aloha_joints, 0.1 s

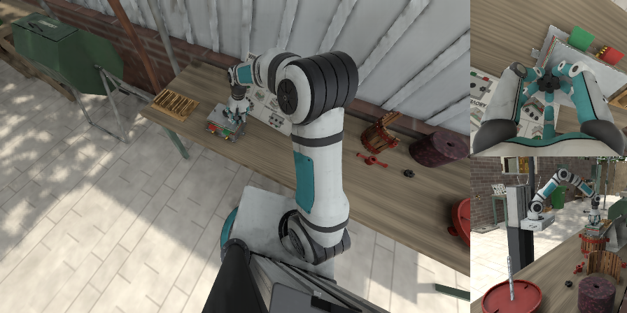R joints -37 35 92 0 52 -12, 523 354 120, 0 1 -100, 66 75 0, 35, tips 0 -24 146, 24 -10 146, 17 20 146, -14 22 146, -24 -7 145. Torso joints 614. Base. Camera 1 207 778, 41 13 -90, 29 -96 0
[-0.648, 0.613, 1.609, 0.008, 0.916, -0.206, 0.22, 0.000, -0.024, 0.146, 0.024, -0.010, 0.146, 0.017, 0.020, 0.146, -0.014, 0.022, 0.146, -0.024, -0.007, 0.145, 0.614, 0.000, 0.000, 0.000]

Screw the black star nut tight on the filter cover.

[-0.650, 0.613, 1.607, 0.006, 0.918, 0.277, 0.12, 0.000, -0.010, 0.139, 0.005, 0.002, 0.135, 0.003, 0.006, 0.136, -0.003, 0.004, 0.135, -0.009, -0.004, 0.137, 0.614, 0.000, 0.000, 0.000]
